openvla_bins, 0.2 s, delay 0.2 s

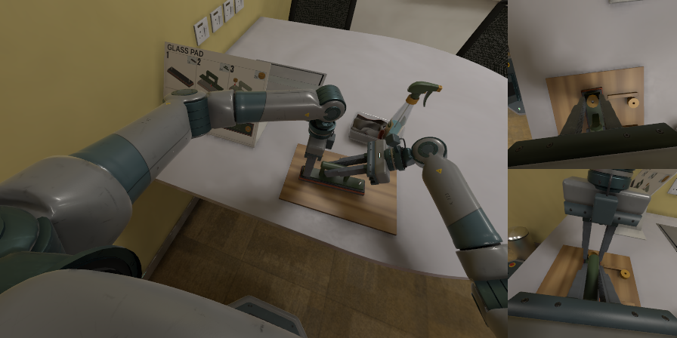R 245 1 743, -77 16 62, 30 -76 57, 24. L 182 -3 769, 0 61 79, 32 -75 58, 33. Base. Head 22 53. Camera 662, 0 -60 -80

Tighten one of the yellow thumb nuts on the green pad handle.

128 128 128 128 128 128 0 128 128 128 128 173 188 0 128 128 128 128 128
